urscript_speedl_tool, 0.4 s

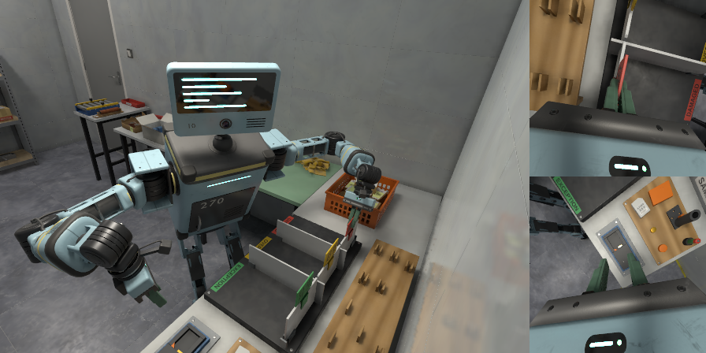R -233 595 475, 28 94 20, 57 0 -82, 34. L 371 699 914, -25 90 -36, -82 0 58, 3. Base. Camera 885, 2 48 88, 100 -4 0

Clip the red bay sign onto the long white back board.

speedl(in_tool([0.000, 0.000, 0.000, 0.00, 0.00, 0.00]), a=5) # right
rq_move(176) # right
speedl(in_tool([0.000, 0.000, 0.000, 0.01, 0.00, 0.00]), a=5) # left
rq_move(185) # left
set_base([0.000, 0.000, 0.000])
